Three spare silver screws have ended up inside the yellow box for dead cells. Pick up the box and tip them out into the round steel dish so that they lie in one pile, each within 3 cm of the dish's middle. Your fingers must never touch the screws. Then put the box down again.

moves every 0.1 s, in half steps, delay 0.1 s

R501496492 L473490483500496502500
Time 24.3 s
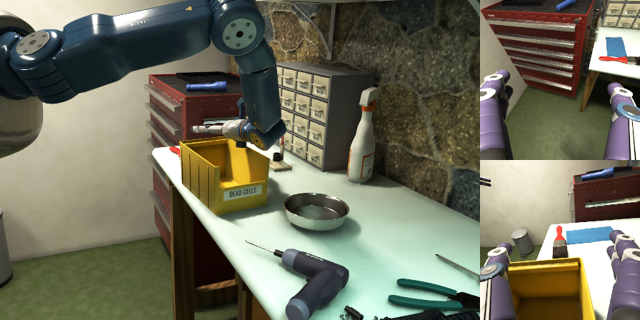C518 R490575538449519584586509551126t500425646i512574647m488574647e497501438 L354556587564546562565511425126t500575645i512426647m488426647e250499508

R509494487 L473486483
R507482489498502500500e491486549 L475476484e515462509
R503466490e489468553 L475462486e513452509
R501450492e491456551 L473448485e509444507
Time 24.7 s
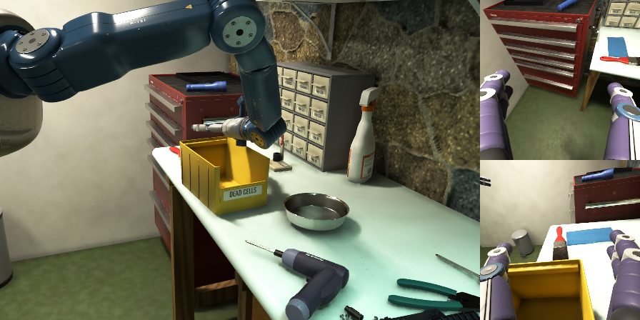C518 R491574537449520584586509550126t500425646i512574647m488574647e498500437 L354554586562547563566511426126t500575645i512426647m488426647e251496508

R501440490e490452543 L471438485e506444503
R501442490e490452545 L473438483e508446503
R503450488e491456553 L473446483e511442507
R503454490e491454557 L473450483e511440509
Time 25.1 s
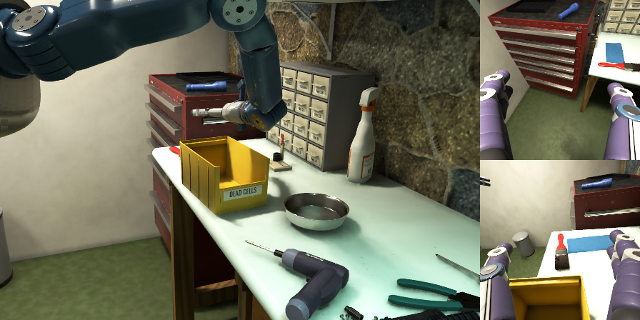C518 R491563537449520584586509550126t500425646i512574647m488574647e498491435 L354543586562547563566511426126t500575645i512426647m488426647e250488507

R503454490e490454559 L473450485e513438509
R501452490e491452557 L473450485e513436509
R501450490e491452557 L471448485e513436509
R501448490e489452557 L471446483e513436509
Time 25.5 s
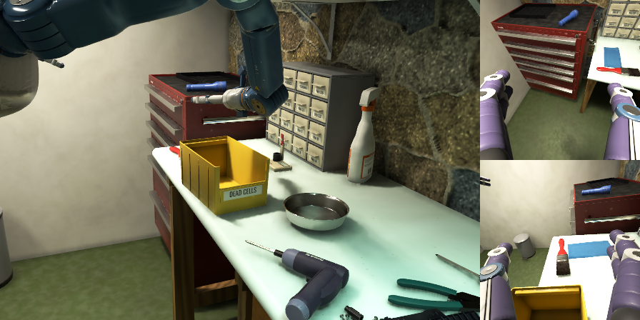C518 R491554537449520584586509550126t500425646i512574647m488574647e498482435 L354534587562547563566511426126t500575645i512426647m488426647e250479507

R503450490e488452559 L471446483e513436509
R503456490e490456563 L473454483e515436511
R503466490e489462569 L471464485e517438514
R501480490e490476567 L471478485e517454514
